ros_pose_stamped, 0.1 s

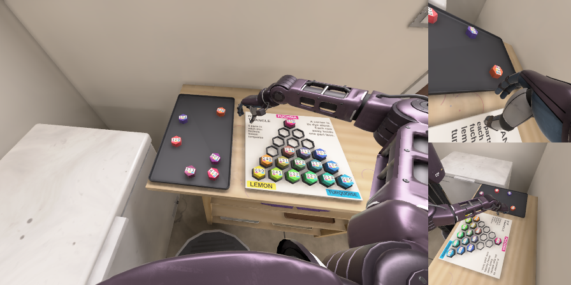R 562 -171 920, -1 0 -100, 82 57 0, 41, tips 13 13 105, 20 66 105, 5 66 106, -8 34 56, -18 32 50. Base. Camera 123 -8 1385, 57 -4 -82, -8 -100 0
pose: {position: {x: 0.5620, y: -0.1711, z: 0.9197}, orientation: {x: -0.461, y: -0.887, z: 0.000, w: 0.005}}
gripper: {position: 0.0406}
thumb: {thumb_x: 0.0126, thumb_y: 0.0126, thumb_z: 0.1046}
index: {index_x: 0.0199, index_y: 0.0656, index_z: 0.1048}
middle: {middle_x: 0.0051, middle_y: 0.0661, middle_z: 0.1055}
ring: {ring_x: -0.0080, ring_y: 0.0336, ring_z: 0.0557}
little: {little_x: -0.0180, little_y: 0.0325, little_z: 0.0498}
base: {forward: 0.0000, left: 0.0000, turn_left: 0.000}

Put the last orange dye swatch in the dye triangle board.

pose: {position: {x: 0.5954, y: -0.1392, z: 0.9154}, orientation: {x: -0.539, y: -0.842, z: 0.002, w: 0.000}}
gripper: {position: 0.0405}
thumb: {thumb_x: 0.0127, thumb_y: 0.0127, thumb_z: 0.1046}
index: {index_x: 0.0199, index_y: 0.0658, index_z: 0.1048}
middle: {middle_x: 0.0049, middle_y: 0.0662, middle_z: 0.1057}
ring: {ring_x: -0.0081, ring_y: 0.0336, ring_z: 0.0559}
little: {little_x: -0.0174, little_y: 0.0325, little_z: 0.0490}
